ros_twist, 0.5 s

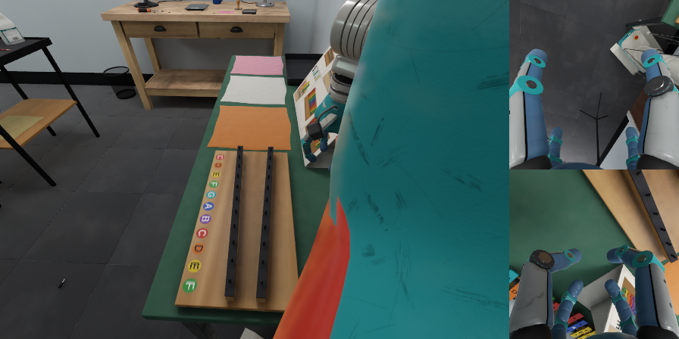R 154 -424 137, 0 -1 -100, 55 -84 1, 44, tips 0 -29 123, 29 0 123, 0 29 123, -29 0 123. L 485 271 509, 0 -1 -100, 0 -100 1, 126, tips 0 73 123, 73 0 123, 0 -73 123, -73 0 123. Base. Head -60 45. Camera 116 -71 424, 35 -61 -71, -87 -50 0

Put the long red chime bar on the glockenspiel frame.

right_twist: {linear: {x: -0.119, y: -0.059, z: -0.039}, angular: {x: 0.00, y: 0.00, z: 0.59}}
right_gripper: {position: 0.045}
right_thumb: {thumb_x: 0.000, thumb_y: 0.000, thumb_z: 0.000}
right_index: {index_x: 0.000, index_y: 0.000, index_z: 0.000}
right_middle: {middle_x: 0.000, middle_y: 0.000, middle_z: 0.000}
right_ring: {ring_x: 0.000, ring_y: 0.000, ring_z: 0.000}
left_twist: {linear: {x: 0.000, y: 0.000, z: 0.000}, angular: {x: 0.00, y: 0.00, z: 0.00}}
left_gripper: {position: 0.126}
left_thumb: {thumb_x: 0.000, thumb_y: 0.000, thumb_z: 0.000}
left_index: {index_x: 0.000, index_y: 0.000, index_z: 0.000}
left_middle: {middle_x: 0.000, middle_y: 0.000, middle_z: 0.000}
left_ring: {ring_x: 0.000, ring_y: 0.000, ring_z: 0.000}
cmd_vel: {linear: {x: 0.000, y: 0.000}, angular: {z: 0.000}}
head: {pan: 0.00, tilt: 0.00}
